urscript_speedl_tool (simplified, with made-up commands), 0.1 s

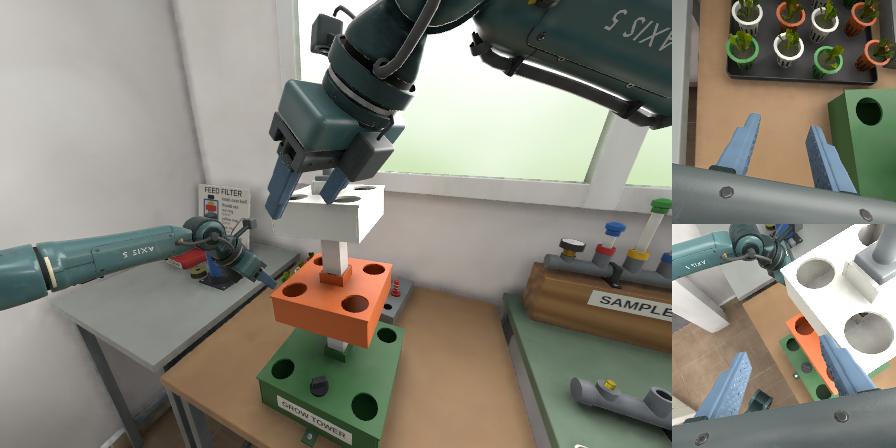R -36 66 266, -44 77 47, 71 -2 71, 68. L -183 345 522, 37 81 45, 78 0 -63, 46. Base. Head 0 20. Camera 502, 0 34 94, 100 0 0

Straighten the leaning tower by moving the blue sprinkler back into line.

right: speedl(in_tool([0.172, 0.105, -0.116, -0.20, -0.19, 0.25]), a=5)
right: rq_move(98)
left: speedl(in_tool([0.000, 0.000, 0.000, 0.00, 0.00, 0.00]), a=5)
left: rq_move(149)
set_base([0.000, 0.000, 0.00])
set_head([0.00, 0.00])
